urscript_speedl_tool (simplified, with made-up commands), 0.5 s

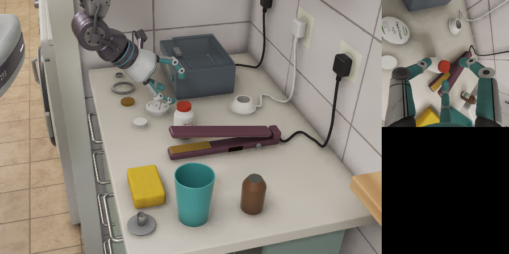R -36 532 939, 66 70 28, 67 -36 -65, 55, tips 0 -34 123, 29 17 123, -30 17 123. Camera 658, 1 56 83, 100 -2 0

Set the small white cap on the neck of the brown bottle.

speedl(in_tool([-0.085, -0.151, -0.033, 0.19, 0.04, -0.19]), a=5)
rq_move(138)
set_thumb([0.000, 0.000, 0.000])
set_index([0.000, 0.000, 0.000])
set_middle([0.000, 0.000, 0.000])
